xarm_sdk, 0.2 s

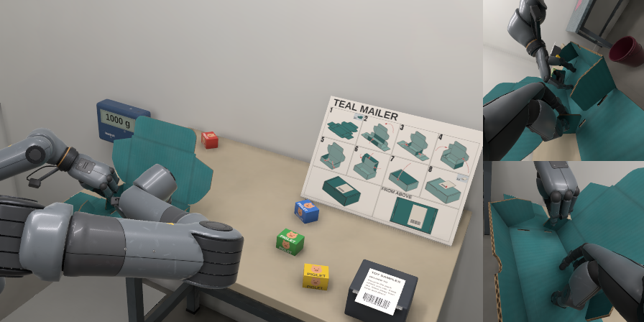R 556 -76 19, 0 0 -100, 77 64 0, 28, tips 17 17 124, 26 78 125, 6 44 75, -13 41 67. L 579 71 50, 50 -12 -86, -8 98 -18, 0, tips 14 -38 122, 24 -50 124, 6 -45 63, -14 -42 56. Base. Camera -275 -765 801, 78 41 -48, 49 -87 5
right.set_servo_cartesian([555.6, -75.8, 19.3, -180.0, 0.1, 129.9])
right.set_gripper_position(247)
right.move_thumb(16.5, 16.8, 124.0)
right.move_index(26.4, 78.3, 125.1)
right.move_middle(5.6, 44.1, 74.8)
right.move_ring(-13.1, 40.6, 66.5)
left.set_servo_cartesian([579.4, 71.0, 50.4, -168.3, 28.7, -169.7])
left.set_gripper_position(0)
left.move_thumb(13.7, -38.5, 121.9)
left.move_index(23.7, -49.6, 124.2)
left.move_middle(5.6, -45.1, 63.1)
left.move_ring(-13.5, -42.5, 56.2)
base.move(0.0, 0.0, 0.0)

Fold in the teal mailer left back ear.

right.set_servo_cartesian([555.7, -79.1, 1.1, -179.6, 0.0, 129.6])
right.move_thumb(17.5, 19.8, 124.0)
right.move_index(26.4, 83.4, 125.9)
right.move_middle(5.6, 44.1, 75.0)
right.move_ring(-13.2, 40.7, 67.1)
left.set_servo_cartesian([575.7, 70.0, 37.0, -169.0, 28.4, -170.2])
left.move_thumb(22.6, -72.1, 103.7)
left.move_index(20.7, -15.5, 100.1)
left.move_ring(-13.4, -42.5, 56.1)
base.move(-0.1, 0.0, 0.0)
